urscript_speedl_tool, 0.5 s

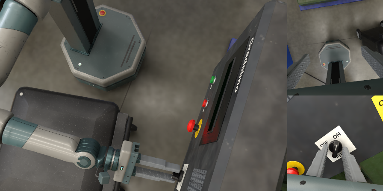R 88 876 -40, 97 12 -22, -24 71 -66, 35. L 176 723 530, 0 100 0, -35 0 -94, 128. Camera 2116, 0 98 22, 100 0 0

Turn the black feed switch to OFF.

speedl(in_tool([0.000, 0.001, 0.000, -0.02, 0.00, -0.06]), a=5) # right
rq_move(255) # right
speedl(in_tool([0.000, 0.000, 0.000, 0.00, 0.00, 0.00]), a=5) # left
rq_move(0) # left
